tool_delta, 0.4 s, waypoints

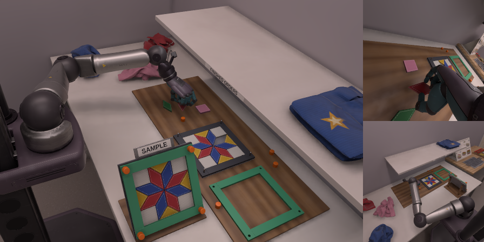R 57 800 1071, 0 100 2, 92 0 -38, 18, tips 17 24 107, 17 68 108, 6 45 64, -10 42 58, -22 41 52. Base. Camera 851, 4 64 77, 100 -7 0

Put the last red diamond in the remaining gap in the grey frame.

R447603498498500542485t500503499i500495498m500500500r499500500l500500500 B500500500
